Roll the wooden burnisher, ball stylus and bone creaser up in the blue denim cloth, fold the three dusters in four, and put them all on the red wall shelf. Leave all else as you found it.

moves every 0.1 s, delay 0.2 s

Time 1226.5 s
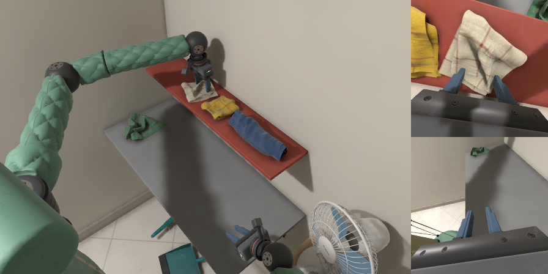C546 R519753383447553566578500563028e582711225 L492709527512599508437501578064e366668483

L498500501
L498500501500500499504
L497499500
L497498500500500500504
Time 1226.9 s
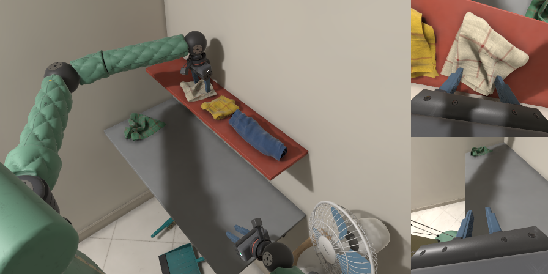C546 R519753383447553566578500563028e582711225 L492709528511599508437501578072e365668483

L497498500
L498499500
hold
hold
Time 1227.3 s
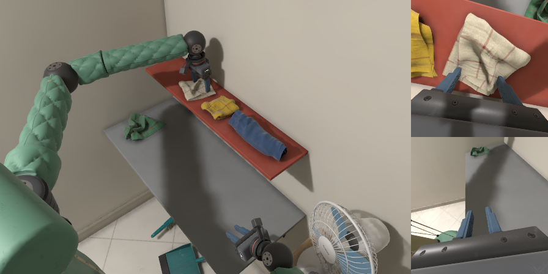C546 R519753383447553566578500563028e582711225 L491709528512599508438501578080e365668483

hold
L499497499
L499495499
L499490499
L499486499500500500493
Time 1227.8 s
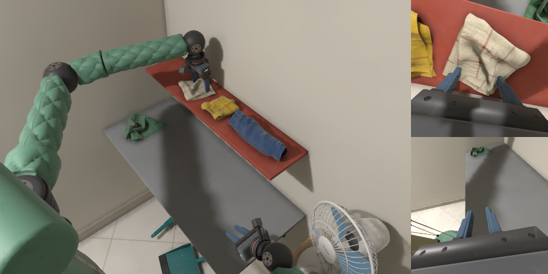C546 R519753383447553566578500563028e582711225 L490709529512599508438501578080e364668483

L499483500500502500495
L498482502501504500485
L496482505502506500500
L495484508502508500471
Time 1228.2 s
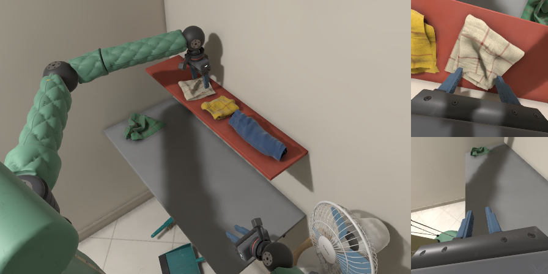C546 R519753383447553566578500563028e582711225 L490704529512599508439501579075e365667483

L495488510503509501500
L495491511503510501474
L495494510503510501500
L495496509503509500500
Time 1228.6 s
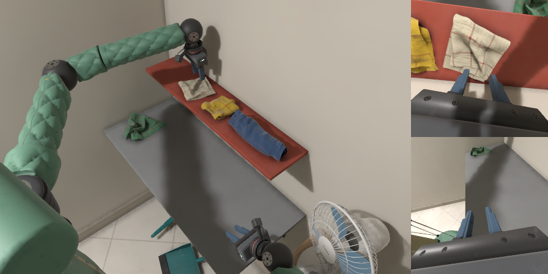C546 R519753383447553566578500563028e582711225 L488699533512599510449498586036e364666483

L497497505503506500500
L498497502502503500500
L500498500
L500498499
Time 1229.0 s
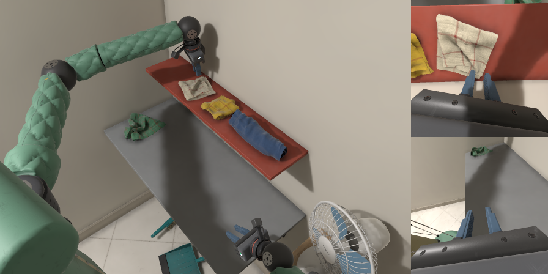C546 R519753383447553566578500563028e582711225 L486698537513598512458494591020e364665483

hold
hold
L499499498499499500500
L498500498499498500494
L498503498498495500500
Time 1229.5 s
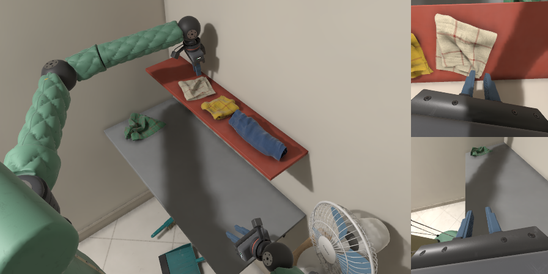C546 R519753383447553566578500563028e582711225 L486698538513598512459494591020e364665483

L497506497497492499489
L496508497496490499500
L495509498496489499500
L496508498496490499500e506502501
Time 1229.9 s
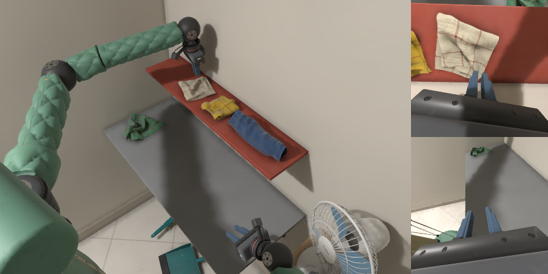C546 R519753383447553566578500563028e582711225 L486700537512599510452497588009e363666483

L498508497497492499500e506502501
L499507497498495499500e506502501
L499506498499497500503
L499502499500498500503
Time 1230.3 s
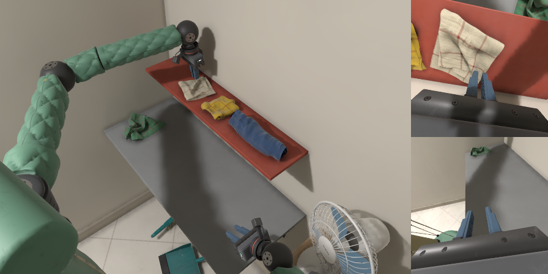C546 R519753383447553566578500563028e582711225 L484704537513599506441502580009e362667483

L499500498500498500496
L499499498
hold
hold
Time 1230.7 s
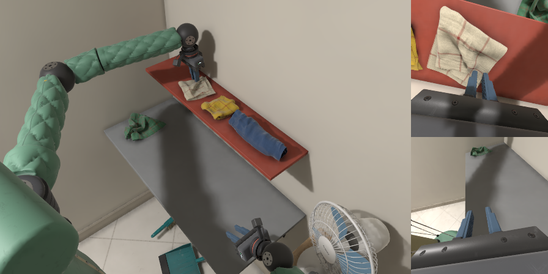C546 R519753383447553566578500563028e582711225 L484707537513599506438503578012e362667483

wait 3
L500499498
L500501498
L499502499
L499503499
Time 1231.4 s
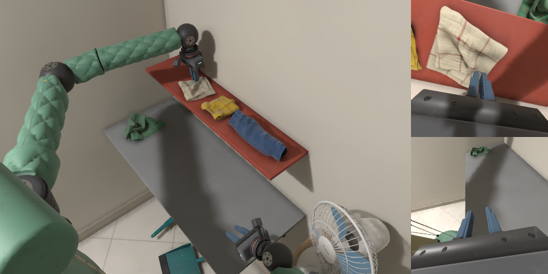C546 R519753383447553566578500563028e582711225 L484707537513599506437503578006e362667483

L499503498
L500503498
L500502498
L500503498
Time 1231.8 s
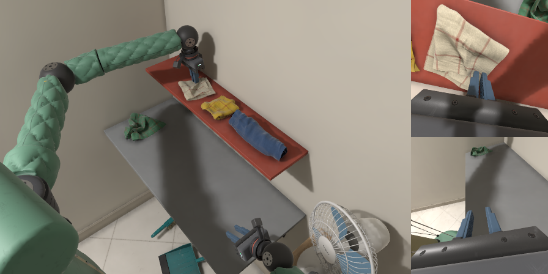C546 R519753383447553566578500563028e582711225 L484709537513599506437503578006e361668483

L500498498
hold
hold
hold
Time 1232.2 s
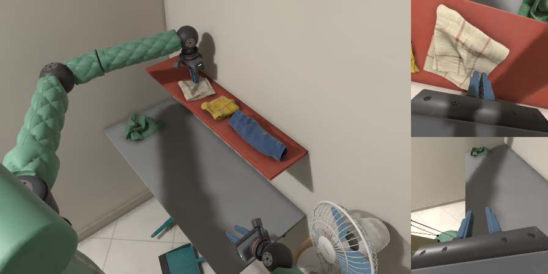C546 R519753383447553566578500563028e582711225 L484709537513599506437503578006e362668483

L499498498
hold
L500499498500500499506
L501499497
L502499496500500500513
L502499495
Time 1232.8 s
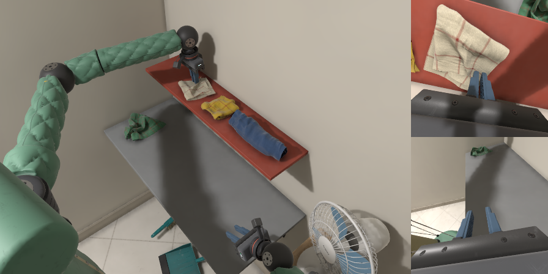C546 R519753383447553566578500563028e582711225 L484709537513599506437504578006e361668483

L502499495501500500506
L503499495
L502499495500500499506
L503499495
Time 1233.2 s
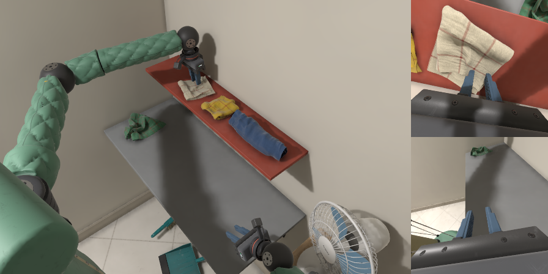C546 R519753383447553566578500563028e582711225 L485709535513599506437503578025e362668483

L502499495500500500507
L503499495
L503499495500500500506
L503499495
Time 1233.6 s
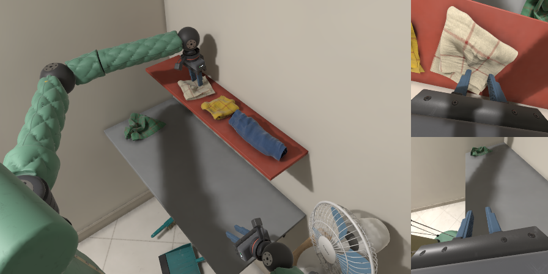C546 R519753383447553566578500563028e582711225 L486709534513599506437503578038e362668483

L502499495500500500506
L502499495
L502499495
hold
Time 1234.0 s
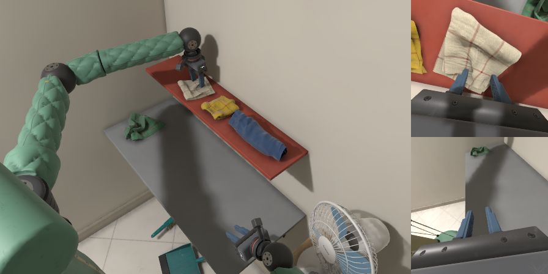C546 R519753383447553566578500563028e582711225 L487709533513599507437503578050e363668483

hold
hold
L501499497499500499505
L502499496
L502499496500501500510
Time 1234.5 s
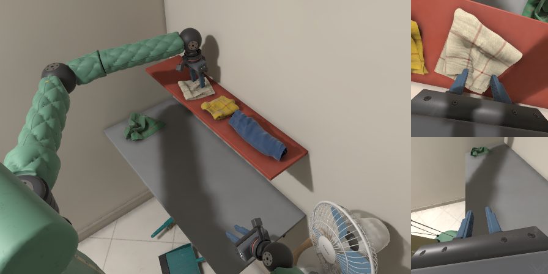C546 R519753383447553566578500563028e582711225 L487709533513599507437503578050e363668483

L502500495
L502500496501500501505
L502499496
L502499496501500500505
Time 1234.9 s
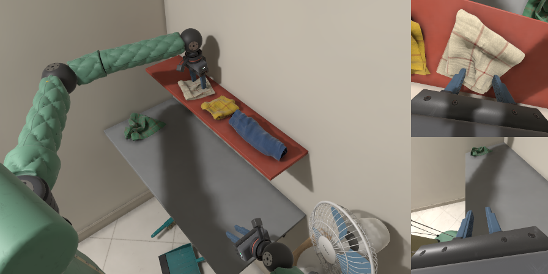C546 R519753383447553566578500563028e582711225 L488709532513599507438503578065e363669483

L502499495
L502499495500500500505
L503499495
L502499495500500500505
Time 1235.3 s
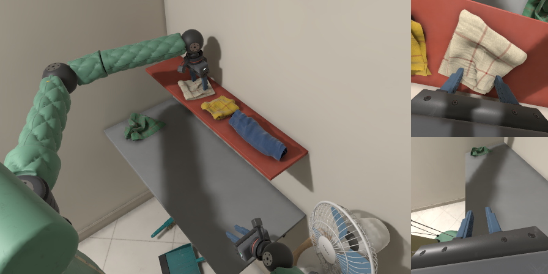C546 R519753383447553566578500563028e582711225 L489709531512599508437501578075e364669483

L502499495
L501500496
hold
L501499498499500499500
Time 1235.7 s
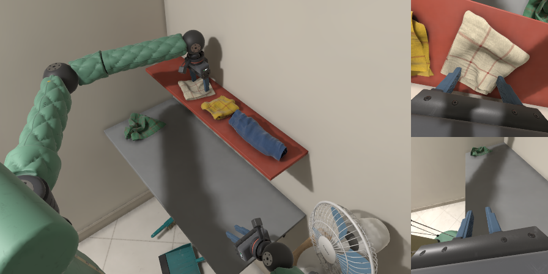C546 R519753383447553566578500563028e582711225 L490709530511599508437501578080e364669483

hold
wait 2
L500497497
L501493496500500500497
L502485494
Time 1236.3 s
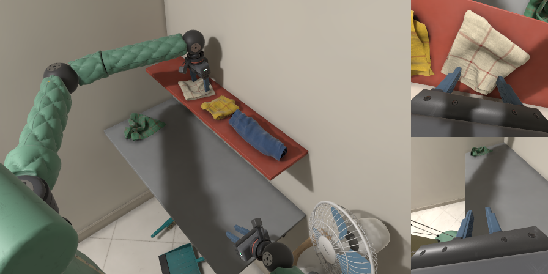C546 R519753383447553566578500563028e582711225 L490709530512599508437501578080e365669483

L504478490500500501490
L506474483500500502489
L509476476499500502485
L513480472
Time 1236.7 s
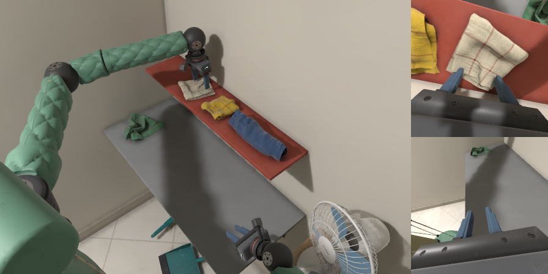C546 R519753383447553566578500563028e582711225 L491705528511599508437501578070e366668483

L515486471499500502486
L516491470499500502500e523497502
L517495469499500501487e523498502
L518497468499500501500e522499501
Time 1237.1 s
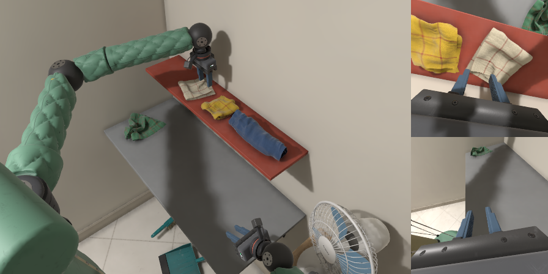C546 R519753383447553566578500563028e582711225 L496697518508599507437500578041e371666484

L517498469499500501486
L517497471499500501500
L515497474
L510499481499500501500
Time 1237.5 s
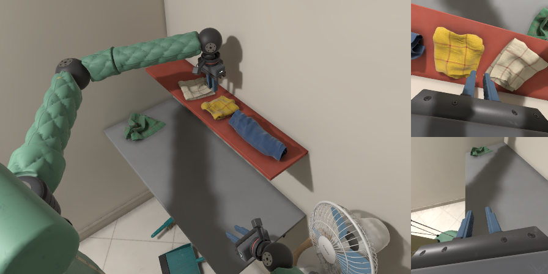C546 R519754383447553566578500563028e582712225 L504696506507600506437500578014e377665485

L505498488
hold
L500498497
hold
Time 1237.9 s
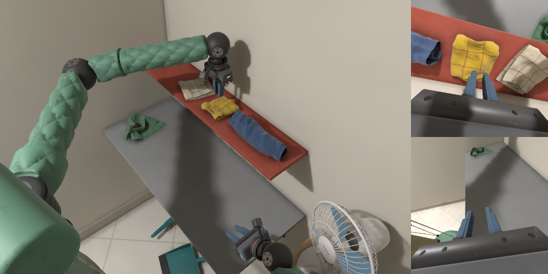C546 R519753383447553566578500563028e582711226 L509696498505600504437500578014e381665485

hold
L500499498
L500501497500500500512
L501505495
L502508493500500500522
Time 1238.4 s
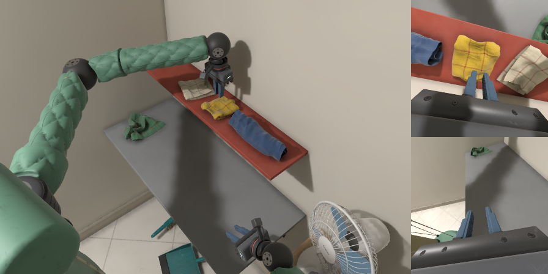C546 R519753383447553566578500563028e582711225 L509696498505600504437500578014e382665485

L503510492500501501500
L503511492500501501504
L502511493
L501510494
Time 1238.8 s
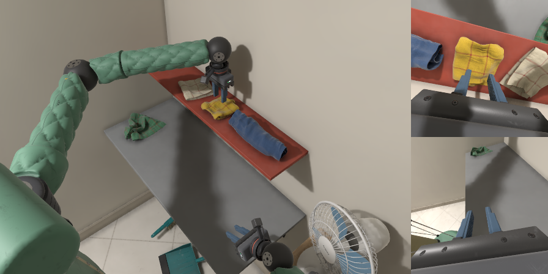C546 R519753383447553566578500563028e582711225 L510700496505600504438500578038e382666485

L500508496
L500506497
L500503498
L500501498e508500500
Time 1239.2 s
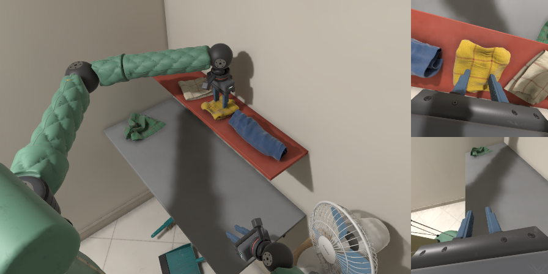C546 R519753383447553566578500563028e582711225 L511705494504600504438500578042e383668485

Le508500500
hold
hold
hold
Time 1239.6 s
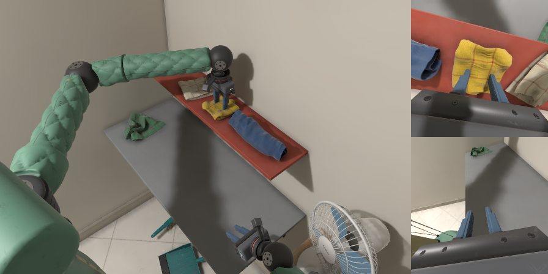C546 R519753383447553566578500563028e582711225 L511706494504600504438500578042e383668485

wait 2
L499500498
L499502498
L499503498
L500503498
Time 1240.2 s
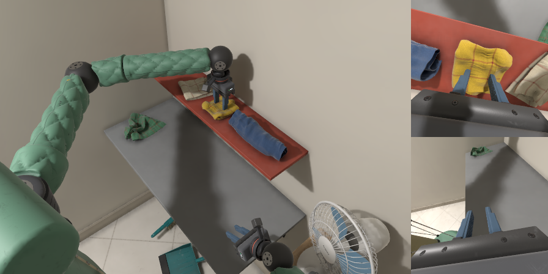C546 R519753383447553566578500563028e582711225 L510707494504600504438500578042e383668485

L500503499
L500503499
L499503498
L499503498
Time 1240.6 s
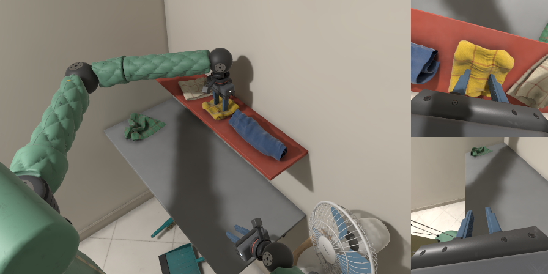C546 R519753383447553566578500563028e582711225 L511709494504600504438500578042e383669485

L499498498
hold
hold
hold
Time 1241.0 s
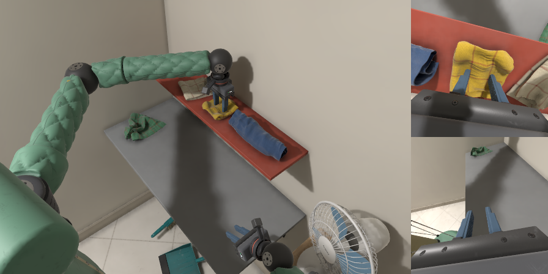C546 R519753383447553566578500563028e582711225 L510709494504600504438500578042e382669485

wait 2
L500498498500500500504
L500499499499499500500
L500500499499499500508
hold
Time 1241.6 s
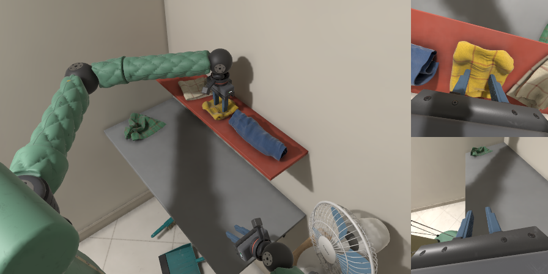C546 R519753383447553566578500563028e582711225 L510709494504600504438500578045e382669485

L499499499500500500504
hold
L499500499500500500505
hold
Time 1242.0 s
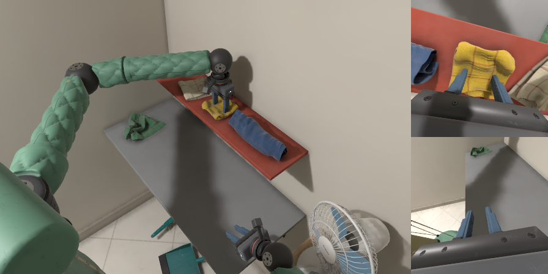C546 R519753383447553566578500563028e582711225 L510709494504600503437500578053e383670485

hold
L499500499
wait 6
L499495499
L498490499500500500497
L493480500501500499500
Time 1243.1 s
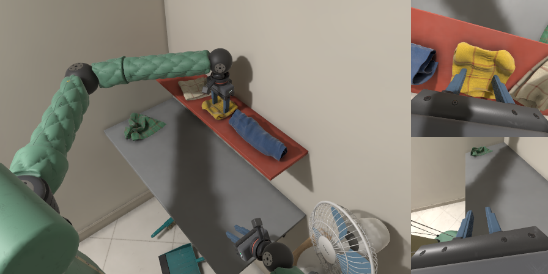C546 R519753383447553566578500563028e582711226 L510709494504600503437500578058e382670485

L487472500502500499494
L474470501502500497496
L464475502503500496496
L456481504503500496500
